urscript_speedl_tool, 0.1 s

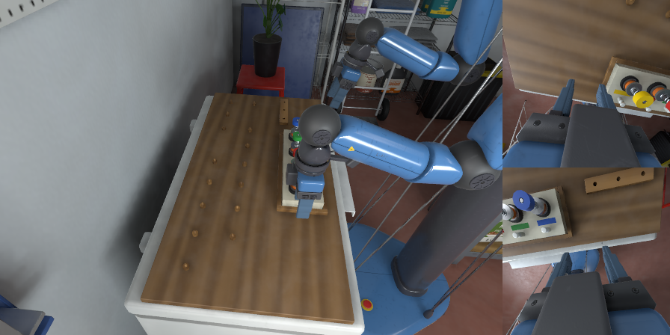R 288 502 873, -24 97 2, 8 0 100, 60. L 131 531 440, 0 100 0, 5 0 100, 44. Base. Camera 654, 2 69 73, 100 -2 0

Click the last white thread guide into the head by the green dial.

halt
